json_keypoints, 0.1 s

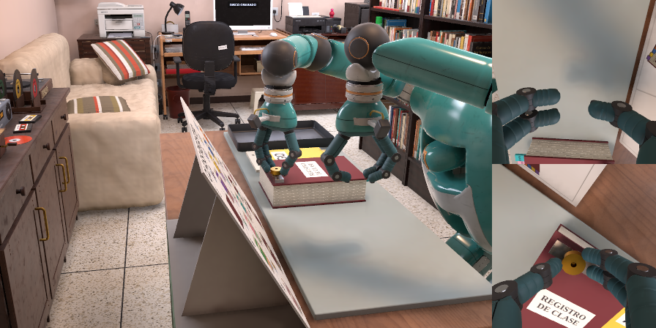R 577 6 96, 0 -1 -100, 53 -85 1, 24, tips 0 -22 145, 12 17 145, -12 21 146. L 509 248 147, -1 0 -100, 100 -9 -1, 27, tips 0 23 129, 12 -21 130, -12 -21 130. Base. Camera 932 1011 488, -26 -90 -34, -96 27 0
{"right": {"points": [577.2, 7.4, 215.8, 565.9, 24.8, 95.6, 588.9, -12.1, 95.9], "thumb": [0.0, -21.6, 144.9], "index": [11.5, 16.7, 145.0], "middle": [-11.5, 21.4, 146.0]}, "left": {"points": [510.8, 247.0, 266.9, 533.0, 245.4, 146.6, 485.7, 249.7, 147.2], "thumb": [0.0, 23.1, 129.5], "index": [11.5, -21.5, 130.5], "middle": [-11.5, -21.5, 130.5]}, "base": [0.0, 0.0, 0.000]}

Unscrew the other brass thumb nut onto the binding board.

{"right": {"points": [577.9, 8.0, 215.7, 576.3, 29.2, 95.6, 579.8, -14.4, 95.9], "thumb": [0.0, -21.5, 144.9], "index": [11.5, 17.1, 145.0], "middle": [-11.5, 21.2, 146.0]}, "left": {"points": [510.6, 247.3, 266.8, 533.0, 245.6, 146.6, 485.5, 249.9, 147.1], "thumb": [0.0, 23.1, 129.4], "index": [11.5, -22.3, 130.7], "middle": [-11.5, -22.3, 130.7]}}
